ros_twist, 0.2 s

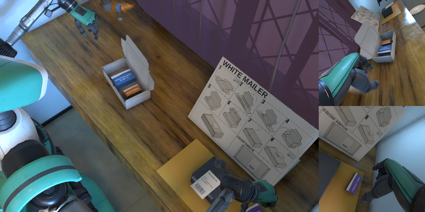R 568 -517 119, -4 -25 -97, 99 -16 0, 63, tips 15 -8 124, 15 97 126, 6 43 74, -10 40 66, -21 39 60. L 509 422 139, 6 -12 -99, -48 87 -13, 25, tips 15 -20 124, 15 -74 125, 6 -44 74, -10 -40 66, -22 -39 59. Base. Camera 120 -595 1185, 33 44 -84, 80 -60 0

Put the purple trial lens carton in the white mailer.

right_twist: {linear: {x: 0.002, y: -0.033, z: -0.087}, angular: {x: 0.01, y: 0.00, z: -0.05}}
right_gripper: {position: 0.063}
right_thumb: {thumb_x: 0.000, thumb_y: 0.000, thumb_z: 0.000}
right_index: {index_x: 0.000, index_y: 0.000, index_z: 0.000}
right_middle: {middle_x: 0.000, middle_y: 0.000, middle_z: 0.000}
right_ring: {ring_x: 0.000, ring_y: 0.000, ring_z: 0.000}
right_little: {little_x: 0.000, little_y: 0.000, little_z: 0.000}
left_twist: {linear: {x: 0.000, y: 0.000, z: 0.000}, angular: {x: 0.00, y: 0.00, z: 0.00}}
left_gripper: {position: 0.025}
left_thumb: {thumb_x: 0.000, thumb_y: 0.000, thumb_z: 0.000}
left_index: {index_x: 0.000, index_y: 0.000, index_z: 0.000}
left_middle: {middle_x: 0.000, middle_y: 0.000, middle_z: 0.000}
left_ring: {ring_x: 0.000, ring_y: 0.000, ring_z: 0.000}
left_little: {little_x: 0.000, little_y: 0.000, little_z: 0.000}
cmd_vel: {linear: {x: 0.000, y: 0.000}, angular: {z: 0.00}}
